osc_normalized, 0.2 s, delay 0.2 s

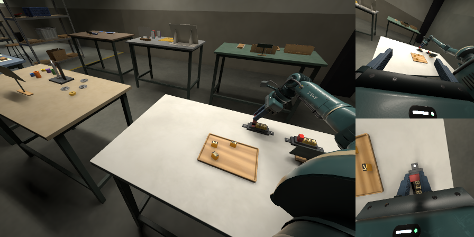R 458 -620 76, 33 27 -90, 63 -78 -1, 24. L 368 190 319, 34 -94 -7, -91 -35 21, 110. Base. Head -25 38. Camera 107 -37 504, 71 -34 -61, -43 -90 0

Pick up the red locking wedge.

[-0.005, -0.004, -0.041, 0.000, 0.000, 0.000, 0.75, 0.000, 0.000, 0.000, 0.000, 0.000, 0.000, -1.00, 0.000, 0.000, 0.000, 0.000, 0.000]
